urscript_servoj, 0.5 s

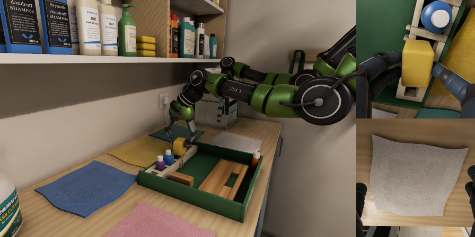R joints 13 29 74 41 -112 85, 621 -276 129, 0 0 -100, 9 -100 0, 126, tips 0 -75 146, 12 74 147, -12 74 147. L joints -19 29 68 -19 -62 -150, 684 44 94, 0 0 -100, 99 12 0, 31, tips 0 26 145, 12 -23 146, -12 -23 146. Torso joints 757. Base. Camera 371 696 386, 43 -86 -27, -89 -45 2
servoj([0.2256, 0.5114, 1.2995, 0.7180, -1.9561, 1.4874]) # right
rq_move(0) # right
set_thumb([0.000, -0.075, 0.146]) # right
set_index([0.012, 0.074, 0.147]) # right
set_middle([-0.012, 0.074, 0.147]) # right
servoj([-0.3361, 0.5109, 1.1954, -0.3295, -1.0797, -2.6188]) # left
rq_move(192) # left
set_thumb([0.000, 0.026, 0.145]) # left
set_index([0.012, -0.023, 0.146]) # left
set_middle([-0.012, -0.023, 0.146]) # left
set_torso([0.757])
set_base([0.000, 0.000, 0.0000])

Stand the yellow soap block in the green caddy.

servoj([0.2256, 0.5108, 1.3005, 0.7182, -1.9565, 1.4877]) # right
servoj([-0.3103, 0.5405, 1.1184, -0.2185, -0.9812, -2.7949]) # left
rq_move(221) # left
set_thumb([0.000, 0.016, 0.142]) # left
set_index([0.012, -0.015, 0.144]) # left
set_middle([-0.012, -0.014, 0.144]) # left
